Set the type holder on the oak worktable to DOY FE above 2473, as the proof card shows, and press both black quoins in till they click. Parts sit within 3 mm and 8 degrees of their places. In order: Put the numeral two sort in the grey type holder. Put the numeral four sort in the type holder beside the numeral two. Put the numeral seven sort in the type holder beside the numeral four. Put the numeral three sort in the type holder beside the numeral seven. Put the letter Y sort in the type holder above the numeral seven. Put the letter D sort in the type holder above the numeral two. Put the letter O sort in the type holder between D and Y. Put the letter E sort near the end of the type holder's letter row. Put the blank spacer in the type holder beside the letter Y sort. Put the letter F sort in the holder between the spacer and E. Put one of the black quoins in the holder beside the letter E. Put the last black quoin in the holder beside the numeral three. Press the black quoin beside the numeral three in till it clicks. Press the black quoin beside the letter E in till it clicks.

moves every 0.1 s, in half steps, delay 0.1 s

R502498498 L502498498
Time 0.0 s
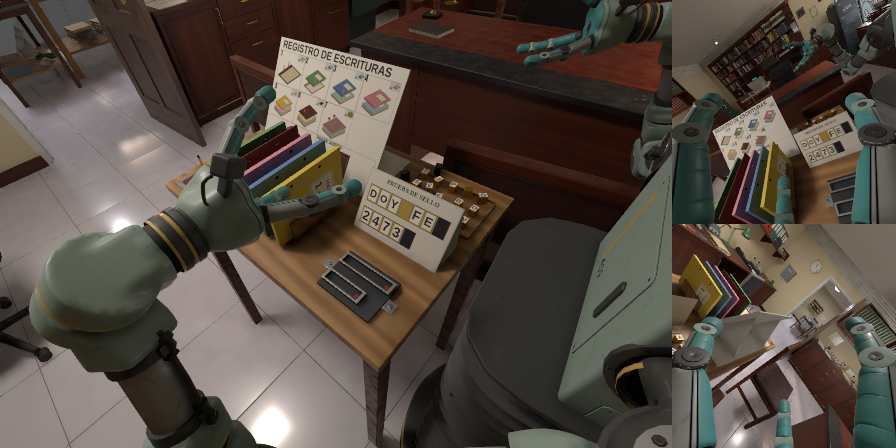C547 R590560422405507531527469591142t500418647i571541647m429541647e669621396 L483560331564508577577503436142t500582647i571459647m429459647e469612253

L494498491500498500500
L483498480500494500500
L461498458500486500500
R499496496 L441498436500476500500
L430498418500470500500
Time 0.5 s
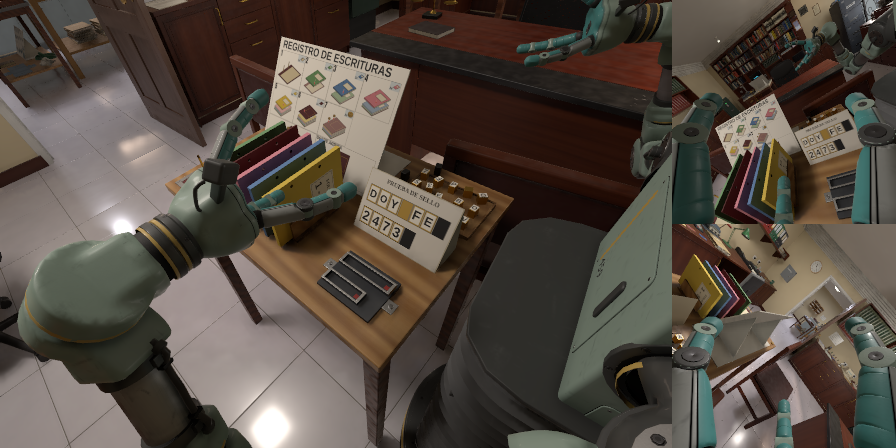C547 R590560422405507531527469591142t500418647i571541647m429541647e669621396 L479560328560508580580503440142t500582647i571459647m429459647e469612246

L427496408500468500500
R501496496 L430496404500470500500e513498413
L434496401500470500500e517500416
L439498398500470500500
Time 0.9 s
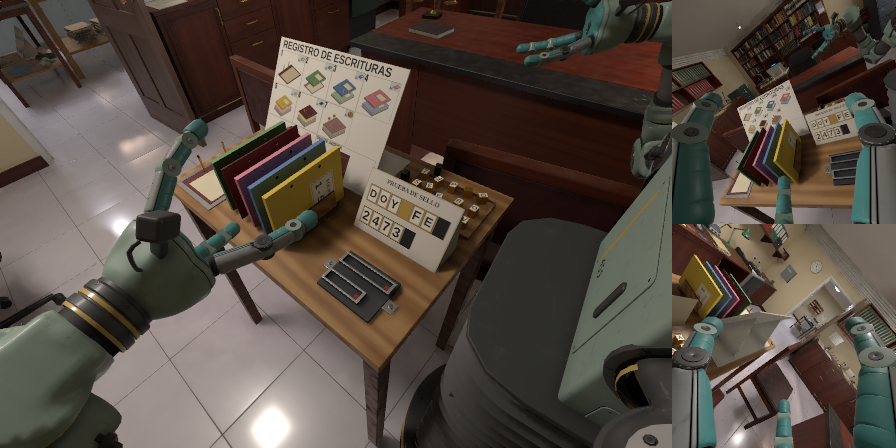C547 R590560422405507531527469591142t500418647i571541647m429541647e669621396 L466560312544508589590503456142t500582647i571459647m429459647e471612230

L445498395500468502500
L451498394500468502500
L457498391500468500500
L461498393500470500500e537502425
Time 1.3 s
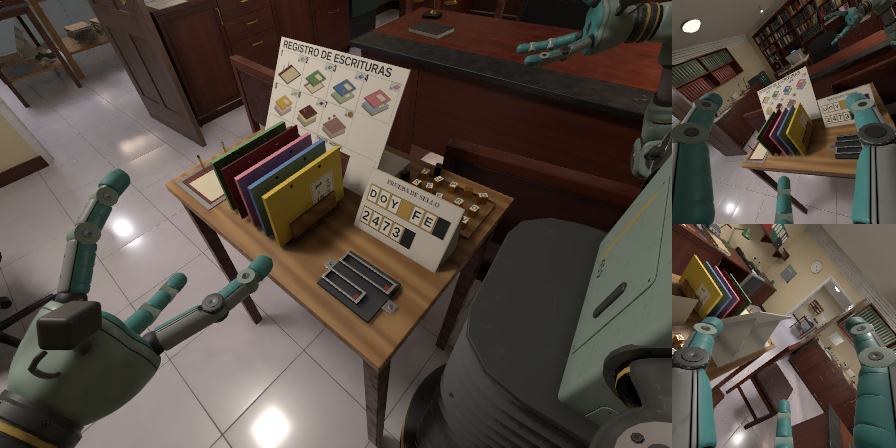C547 R590560422405507530527469591142t500418647i571541647m429541647e669621396 L455560295526507596596503473142t500582647i571459647m429459647e476612214

L467498396500470500500e536502434
L476498413500476500500
L486496435500482500500
L492496463
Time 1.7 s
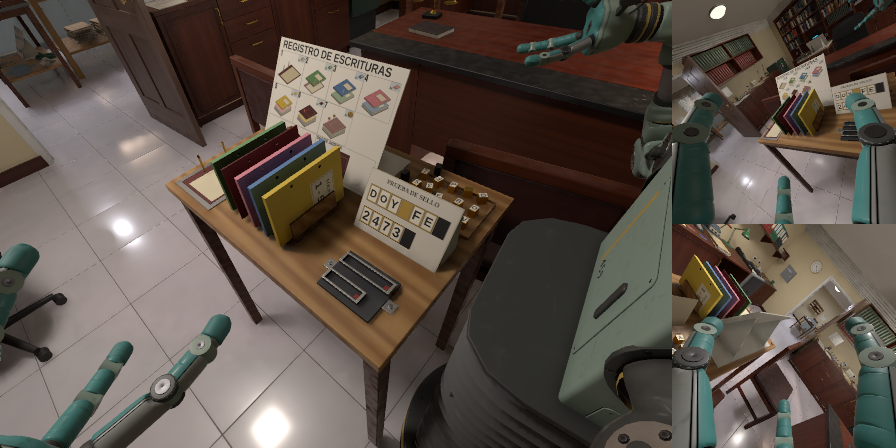C547 R589560422405507530527469591142t500418647i571541647m429541647e669621396 L449560278510507599599503490142t500582647i571459647m429459647e482612204

hold
hold
hold
hold
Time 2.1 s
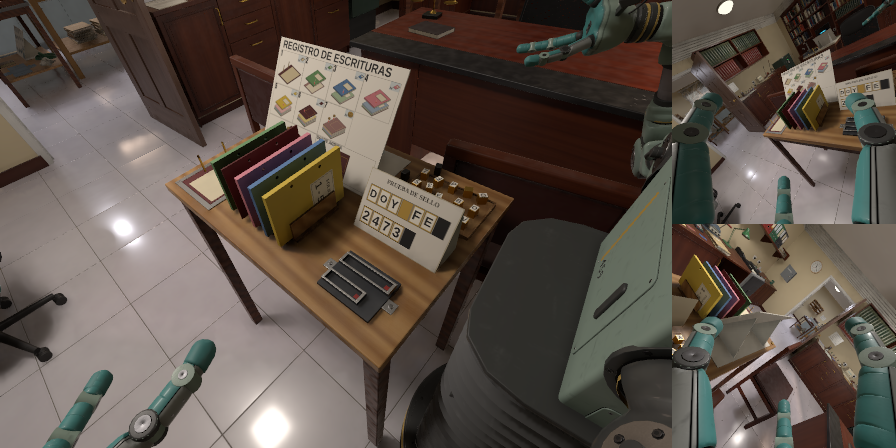C547 R589560422405507531527469591142t500418647i571541647m429541647e669621396 L448560275507507599600503493142t500582647i571459647m429459647e483612203

hold
hold
hold
L504496497
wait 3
R498498500498500500500
R482496501490500504500
